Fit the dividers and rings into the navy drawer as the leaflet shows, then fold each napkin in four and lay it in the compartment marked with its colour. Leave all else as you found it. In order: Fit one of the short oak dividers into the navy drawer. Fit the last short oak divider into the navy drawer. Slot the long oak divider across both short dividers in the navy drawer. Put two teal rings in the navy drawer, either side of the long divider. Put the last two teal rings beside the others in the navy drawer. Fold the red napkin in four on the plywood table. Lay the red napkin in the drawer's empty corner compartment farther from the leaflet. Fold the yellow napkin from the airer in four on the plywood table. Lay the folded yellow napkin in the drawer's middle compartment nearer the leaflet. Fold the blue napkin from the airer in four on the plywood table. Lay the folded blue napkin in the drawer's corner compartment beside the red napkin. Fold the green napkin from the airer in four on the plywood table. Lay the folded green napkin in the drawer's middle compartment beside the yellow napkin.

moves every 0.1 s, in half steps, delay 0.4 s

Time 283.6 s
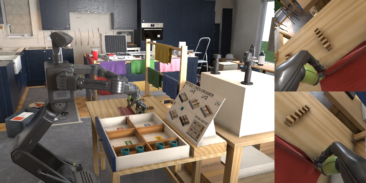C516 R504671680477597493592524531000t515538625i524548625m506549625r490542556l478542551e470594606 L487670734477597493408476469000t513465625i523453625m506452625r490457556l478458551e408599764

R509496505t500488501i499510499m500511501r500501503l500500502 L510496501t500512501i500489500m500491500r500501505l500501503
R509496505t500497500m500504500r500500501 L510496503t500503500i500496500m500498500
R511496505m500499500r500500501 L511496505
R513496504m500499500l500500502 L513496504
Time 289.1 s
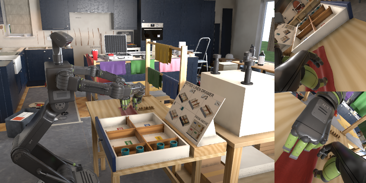C516 R497664705500600501480499598038t515520624i524573626m506573625r490540566l478539559e468605618 L473664703500600498467502594038t515480625i524426626m506426626r490460566l478461559e405605766

hold
hold
L498500498
R498506500 L498504498
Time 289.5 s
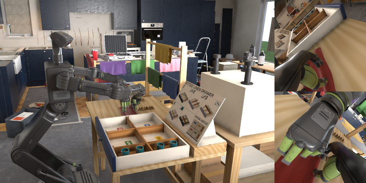C516 R495666707499600501474498597038t515520624i524573626m506573625r490540566l478539559e467606620 L473667701501600498473502596038t515480625i524426626m506426626r490460566l478461559e406607764

R500514500 L498512500
R500518500e499502506 L500520500
R500520498 L500522500
R500520498 L500520500
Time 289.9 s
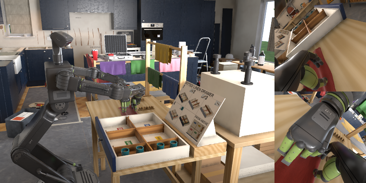C516 R495667707499600502474498597038t515520624i524573626m506573625r490540566l478539559e467607620 L473667701500600498474502597038t515480625i524426626m506426626r490460566l478461559e406607764

R498522500 L500520500
R498520500 L500518500
R498518500 L500518500
R500514500 L498516502e502500498
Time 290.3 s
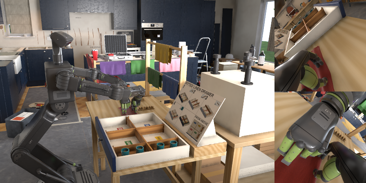C516 R495671707499600501474498597038t515520624i524573626m506573625r490540566l478539559e467608621 L473671701500600498474502597038t515480625i524426626m506426626r490460566l478461559e406609763

L498516502
Lt499500500
hold
Ri500501500 Lt498500500
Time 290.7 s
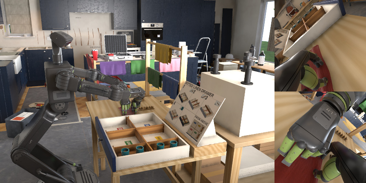C516 R495673707500600502474498597038t515520624i524573626m506573625r490540566l478539559e466610623 L474672701501600498474502597038t516480625i524426626m506426626r490460566l478461559e407610762

Rt500505500i500494500m500495500 Lt499496500i500506500m500506500
hold
Ri500494500m500495500 Li500507500m500506500
Ri500494500m500495500 Lt499495500i500507500m500506500
Rt500504500i500494500m500495500 Li500507500m500506500
R497514496t499500500i500494500m500495500 Lt499495500i500507500m500506500
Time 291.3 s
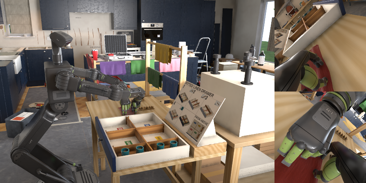C516 R496673707500600501474499597034t515521624i524569626m506570625r490540566l478539559e466609623 L474673701501600499474501597034t516479624i524430626m506431626r490460566l478461559e407609762

Rt500499500i500493499m500495500 Lt499494500i500507500m500506500
Ri500493499m500495500 Li500508499m500506499
Ri500494500m500495500 Lt499494499i500508499m500506499
Ri500495500m500495500 Lt500498499i500508499m500506499
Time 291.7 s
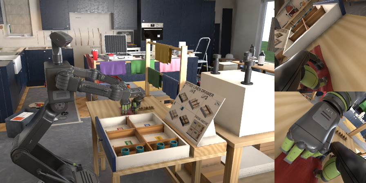C516 R496673707500600502474498597027t515522624i524564626m506565625r490540566l478539559e466609623 L474672701501600499474501597026t516478625i524437626m506437626r490460566l478461559e407609762

Ri500495500m500495500 Li500506500m500505500
R499514496i500494500m500495500 Li499506499m500505500
Ri500495500m500495500 Lt500499500i499506498m500505500
Ri500494498m500495500 L496516501m500505500
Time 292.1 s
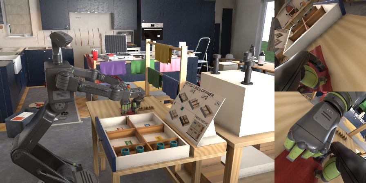C516 R495673707500600502474498597021t515522624i524556626m506558625r490540566l478539559e466610623 L474673701501600499474501597015t515474624i524445626m506444625r490460566l478461559e407609762

Rm500495500 Lt500498500i499500500m500501500
Ri500498499m500495500 Lt501485497i498504499m499505497r500499499l501500499
Rt501514498i498497499m499496498r500500499l501500499 Lt502473492i496510496m498510494r500500497l501500497
Rt502527493i496491496m499492494r500500497l501500497 Lt504465487i495516493m498515491
